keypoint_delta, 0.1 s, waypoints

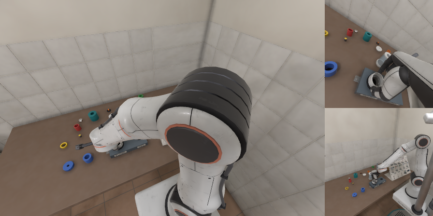R -259 669 386, -1 100 1, -21 -1 98, 31, tips 23 31 177, 21 102 178, 9 64 89, -14 61 79, -31 59 72. Base. Camera 737, 0 71 70, 100 0 0

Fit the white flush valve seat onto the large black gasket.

R497501499474500522534500481t500511498i501490498m500499500r499499500l501500501 B500500500
